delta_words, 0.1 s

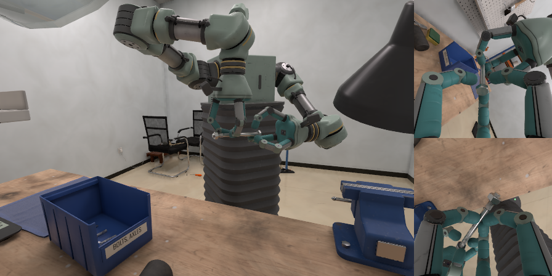R 55 104 515, -5 100 -1, -27 0 96, 2, tips 0 -14 131, 6 5 132, -5 4 132. L 112 100 525, -97 -3 -25, 3 -100 1, 21, tips 0 19 133, 15 -10 132, -17 -8 133. Camera 354, -1 20 98, 100 3 0

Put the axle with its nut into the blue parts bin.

R right 0 open 2t500515490i481488481m518489481 L right 0 open 9t500505500i505498500m497497500
